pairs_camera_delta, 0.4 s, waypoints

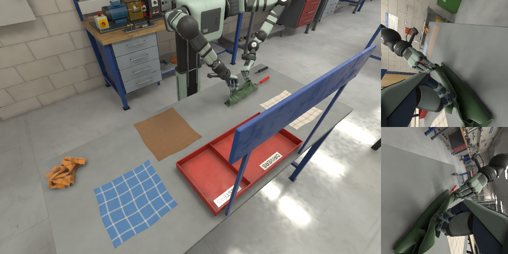R 257 -227 1179, 27 84 48, 71 -51 49, 0, tips 11 35 105, 19 45 106, 2 45 106, -11 38 102. L 365 -308 1253, 28 83 48, 70 -52 49, 0, tips 10 -34 104, 18 -40 105, 5 -42 106, -11 -38 102. Base. Camera 770, -1 -69 -72

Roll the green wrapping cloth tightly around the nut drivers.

R: position x=-9 y=+0 z=+13 rotation rx=-1.6 ry=+1.0 rz=-1.3 thumb thumb_x=+5 thumb_y=+30 thumb_z=-16 index index_x=-3 index_y=-19 index_z=-9 middle middle_x=+2 middle_y=-10 middle_z=-5 ring ring_x=+0 ring_y=+1 ring_z=+0 | L: position x=-10 y=-2 z=+13 rotation rx=-1.4 ry=+0.9 rz=-1.0 thumb thumb_x=+6 thumb_y=-26 thumb_z=-14 index index_x=-2 index_y=+17 index_z=-9 middle middle_x=-1 middle_y=+10 middle_z=-6 ring ring_x=+0 ring_y=+0 ring_z=+0
